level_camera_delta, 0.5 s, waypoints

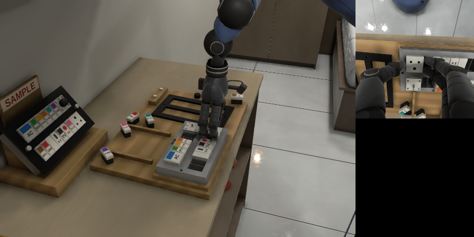R 101 612 911, -1 100 -1, -36 -1 -93, 46, tips 0 -35 177, 15 33 178, -15 34 178. Base. Camera 697, -1 54 84, 100 1 0

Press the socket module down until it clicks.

R497480494497500501501t500499500i500501500m500500500 B500500500
